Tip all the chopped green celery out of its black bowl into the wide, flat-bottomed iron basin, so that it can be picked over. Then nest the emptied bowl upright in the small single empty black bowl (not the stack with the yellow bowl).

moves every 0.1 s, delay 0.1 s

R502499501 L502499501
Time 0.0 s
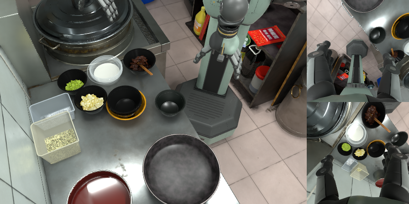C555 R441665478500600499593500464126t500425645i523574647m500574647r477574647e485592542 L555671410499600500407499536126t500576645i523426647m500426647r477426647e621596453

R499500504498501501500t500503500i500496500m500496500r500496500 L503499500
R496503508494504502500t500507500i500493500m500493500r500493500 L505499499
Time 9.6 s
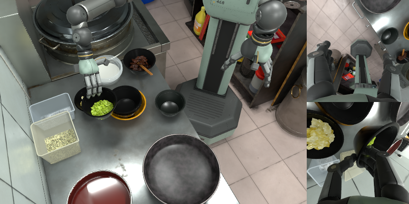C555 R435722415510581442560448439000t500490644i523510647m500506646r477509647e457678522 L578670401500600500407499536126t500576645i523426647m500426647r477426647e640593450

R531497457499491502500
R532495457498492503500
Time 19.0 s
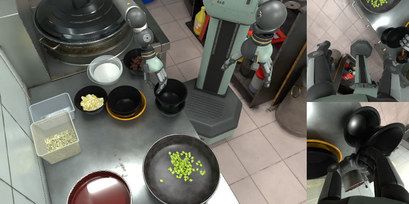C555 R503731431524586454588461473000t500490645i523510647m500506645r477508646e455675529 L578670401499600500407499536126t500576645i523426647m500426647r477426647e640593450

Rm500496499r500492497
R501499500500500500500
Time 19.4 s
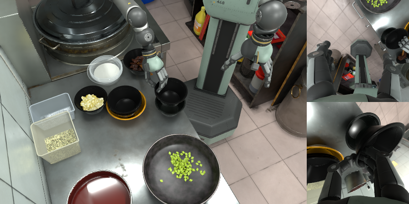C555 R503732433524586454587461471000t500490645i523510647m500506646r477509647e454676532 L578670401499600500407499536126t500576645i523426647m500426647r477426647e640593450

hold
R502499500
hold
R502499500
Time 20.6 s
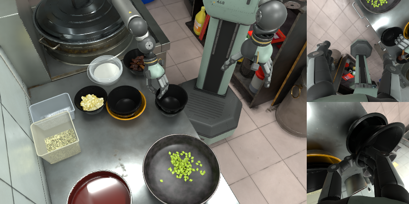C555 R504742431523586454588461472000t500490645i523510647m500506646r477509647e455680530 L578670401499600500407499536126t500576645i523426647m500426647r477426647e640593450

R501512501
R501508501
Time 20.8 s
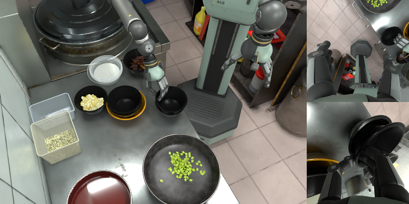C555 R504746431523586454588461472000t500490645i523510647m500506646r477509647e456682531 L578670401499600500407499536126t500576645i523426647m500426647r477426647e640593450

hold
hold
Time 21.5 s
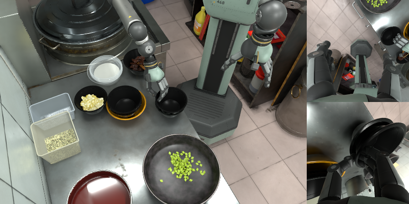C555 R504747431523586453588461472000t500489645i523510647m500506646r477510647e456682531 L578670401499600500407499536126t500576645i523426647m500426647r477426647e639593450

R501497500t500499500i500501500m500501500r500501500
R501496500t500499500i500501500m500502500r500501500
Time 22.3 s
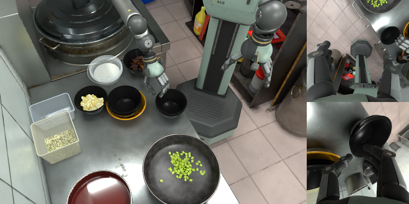C555 R503737432523586454588461472029t500476645i523523647m500522647r477523647e455679531 L578670401499600500407499536126t500576645i523426647m500426647r477426647e640593450

R497456502500500501500i500506500e497480496
R498459502e498482495
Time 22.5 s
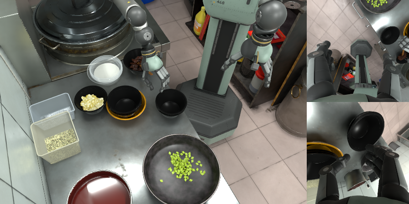C555 R502728432523585453588461472041t500470645i523529647m500529647r477529647e454675531 L578670401499600500407499536126t500576645i523426647m500426647r477426647e640593450

R499468501e499485495
R500478500e499485497
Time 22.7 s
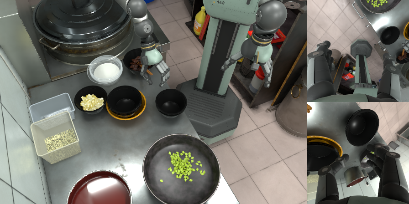C555 R501719432522586453588462472045t500468645i523530647m500531647r477530647e454671530 L578670401499600500407499536126t500576645i523426647m500426647r477426647e640593450

R501489500
hold
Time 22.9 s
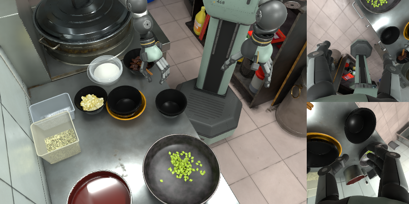C555 R501716432522586453588462472046t500467645i523530647m500531647r477531647e454668530 L578670401499600500407499536126t500576645i523426647m500426647r477426647e640593450

hold
hold
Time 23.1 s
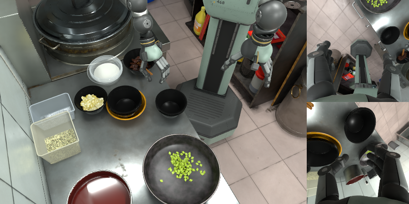C555 R501715432522586454588462472046t500467645i523530647m500531647r477531647e454667530 L578670401499600500407499536126t500576645i523426647m500426647r477426647e640593450

hold
R501499501
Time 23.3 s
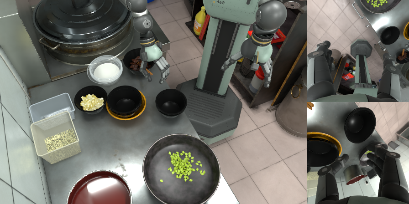C555 R501715432522586454588462472046t500467645i523530647m500531647r477531647e454667530 L578670401499600500407499536126t500576645i523426647m500426647r477426647e640593450

hold
hold
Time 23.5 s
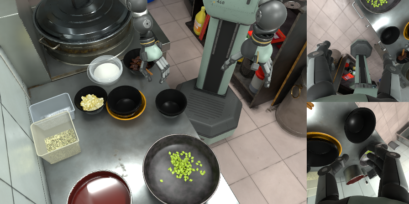C555 R501715432522586454588462472046t500467645i523530647m500531647r477531647e454667530 L578670401499600500407499536126t500576645i523426647m500426647r477426647e640593450

hold
hold
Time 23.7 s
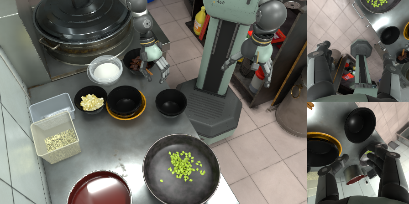C555 R501715432522586454588462472046t500467645i523530647m500531647r477531647e454667530 L578670401499600500407499536126t500576645i523426647m500426647r477426647e640593450

done
